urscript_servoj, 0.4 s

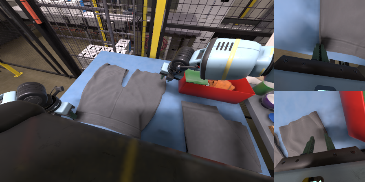R joints 128 18 -116 87 -97 54 -101, 611 -57 78, 35 12 -93, -7 -99 -15, 34. L joints -23 68 34 140 72 -85 42, 269 388 22, 2 -11 -99, 12 -99 11, 3. Torso joints 400. Base. Head 14 54. Camera 187 18 494, 56 14 -81, 25 -97 0
servoj([2.2379, 0.3099, -2.0316, 1.5157, -1.6864, 0.9407, -1.7558]) # right
rq_move(175) # right
servoj([-0.3935, 1.1935, 0.5899, 2.4453, 1.2576, -1.4771, 0.7340]) # left
rq_move(247) # left
set_torso([0.400])
set_base([0.000, 0.000, 0.0000])
set_head([0.2511, 0.9509])

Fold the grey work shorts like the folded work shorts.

servoj([2.1630, 0.2134, -2.0128, 1.2659, -1.6374, 0.9356, -2.0106]) # right
servoj([-0.3942, 1.1923, 0.5904, 2.4443, 1.2576, -1.4770, 0.7319]) # left
rq_move(244) # left
